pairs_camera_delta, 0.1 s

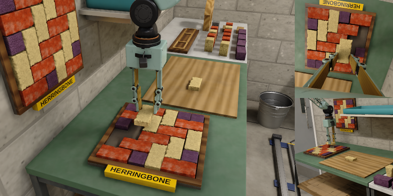R -1 26 935, 1 85 53, -96 -14 24, 51. Base. Camera 622, 1 -85 -52

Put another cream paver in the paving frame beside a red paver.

position x=-50 y=+16 z=-22 rotation rx=-0.5 ry=-0.5 rz=+0.8 grip=-11 | base forward=+0 left=+0 turn_left=+0.0
